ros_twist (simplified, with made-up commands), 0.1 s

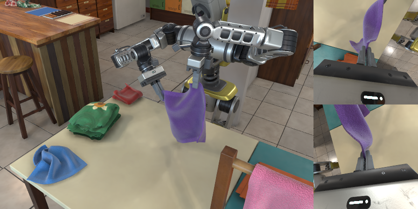R 443 5 1057, 12 67 -73, 99 -17 1, 3. L 448 154 1171, 0 -3 -100, -99 -14 0, 4. Base. Camera 1223 538 1659, -67 -48 -56, -59 81 1

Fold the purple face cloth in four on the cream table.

right_twist: {linear: {x: -0.052, y: -0.151, z: 0.066}, angular: {x: -0.55, y: 0.06, z: 0.29}}
right_gripper: {position: 0.000}
left_twist: {linear: {x: -0.069, y: -0.063, z: -0.047}, angular: {x: -0.10, y: 0.01, z: -0.12}}
left_gripper: {position: 0.000}
cmd_vel: {linear: {x: 0.000, y: 0.000}, angular: {z: 0.00}}
